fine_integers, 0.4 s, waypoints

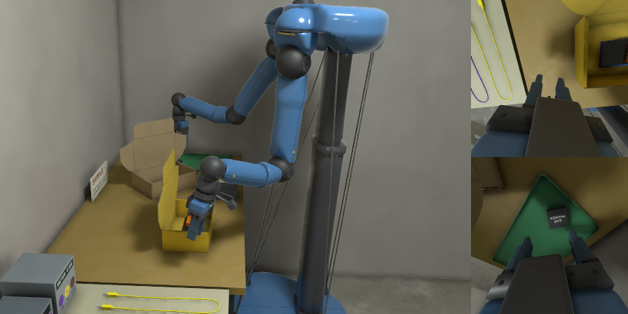R 527 -449 118, -1 0 -100, 76 -65 0, 75. L 372 439 124, 22 0 -97, -33 -94 -8, 29. Base. Camera 279 1583 798, -2 -94 -34, -100 0 4
52676,-44947,11822,-28490,-13157,66,7469,37159,43896,12366,-30373,5343,-3426,2924,0,0,0

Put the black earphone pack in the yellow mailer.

55121,-46060,9799,-28558,-13105,32,7470,37139,43914,12359,-30375,5343,-3430,2924,6,-11,-1
